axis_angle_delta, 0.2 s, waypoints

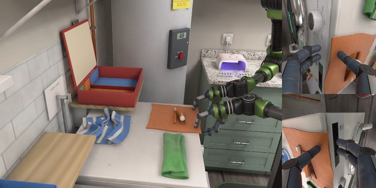R 397 -88 3, 58 0 -81, -81 0 -58, 35, tips 0 -27 145, 12 25 146, -12 25 147. L 398 84 3, 58 -1 -82, 82 -1 58, 35, tips 0 27 145, 12 -26 146, -12 -25 147. Base. Camera 557 1081 628, 11 -90 -42, -99 -13 1

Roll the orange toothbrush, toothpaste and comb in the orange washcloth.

right position: 0.2 0.0 0.2; rotation: 0.13 -0.99 0.00 1.0; gripper: 2.7; thumb: 0.0 0.4 0.0; index: 0.0 -0.5 0.0; middle: 0.0 -0.5 0.0
left position: 0.2 0.0 0.2; rotation: 0.13 -0.99 0.00 1.0; gripper: 2.6; thumb: 0.0 -0.5 0.0; index: 0.0 0.4 0.0; middle: 0.0 0.5 0.0
base: 0.0 0.0 0.0
